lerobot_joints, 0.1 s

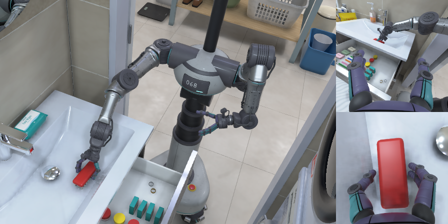R joints 88 20 53 34 108 36 -67, 556 -245 799, 55 -5 -83, -9 -100 0, 53, tips 0 -33 95, 8 32 97, -8 32 97. L joints 152 3 -13 134 -84 79 113, 308 80 1000, 37 -90 -22, -92 -39 7, 83, tips 0 50 96, 8 -49 97, -8 -49 97. Torso joints 258. Camera 1209 181 1881, -70 -17 -69, -35 93 13
{"right_j1.pos": 87.5, "right_j2.pos": 20.0, "right_j3.pos": 52.7, "right_j4.pos": 34.5, "right_j5.pos": 108.4, "right_j6.pos": 35.6, "right_j7.pos": -67.3, "right_grip.pos": 64, "right_thumb_x.pos": 0.0, "right_thumb_y.pos": -32.5, "right_thumb_z.pos": 95.4, "right_index_x.pos": 7.6, "right_index_y.pos": 31.8, "right_index_z.pos": 96.8, "right_middle_x.pos": -7.6, "right_middle_y.pos": 31.9, "right_middle_z.pos": 96.7, "left_j1.pos": 151.9, "left_j2.pos": 2.8, "left_j3.pos": -13.0, "left_j4.pos": 133.6, "left_j5.pos": -83.8, "left_j6.pos": 78.6, "left_j7.pos": 113.4, "left_grip.pos": 100, "left_thumb_x.pos": 0.0, "left_thumb_y.pos": 50.0, "left_thumb_z.pos": 96.0, "left_index_x.pos": 7.6, "left_index_y.pos": -49.4, "left_index_z.pos": 96.7, "left_middle_x.pos": -7.6, "left_middle_y.pos": -49.4, "left_middle_z.pos": 96.7, "t1.pos": 258.3}

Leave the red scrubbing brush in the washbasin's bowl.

{"right_j1.pos": 89.9, "right_j2.pos": 21.4, "right_j3.pos": 51.2, "right_j4.pos": 38.6, "right_j5.pos": 107.0, "right_j6.pos": 35.3, "right_j7.pos": -64.3, "right_grip.pos": 65, "right_thumb_x.pos": 0.0, "right_thumb_y.pos": -34.5, "right_thumb_z.pos": 96.4, "right_index_x.pos": 7.6, "right_index_y.pos": 33.8, "right_index_z.pos": 96.8, "right_middle_x.pos": -7.6, "right_middle_y.pos": 33.9, "right_middle_z.pos": 96.7, "left_j1.pos": 151.9, "left_j2.pos": 2.8, "left_j3.pos": -13.0, "left_j4.pos": 133.7, "left_j5.pos": -83.8, "left_j6.pos": 78.6, "left_j7.pos": 113.4, "left_grip.pos": 100, "left_thumb_x.pos": 0.0, "left_thumb_y.pos": 50.0, "left_thumb_z.pos": 96.0, "left_index_x.pos": 7.6, "left_index_y.pos": -49.4, "left_index_z.pos": 96.7, "left_middle_x.pos": -7.6, "left_middle_y.pos": -49.4, "left_middle_z.pos": 96.7, "t1.pos": 258.3}
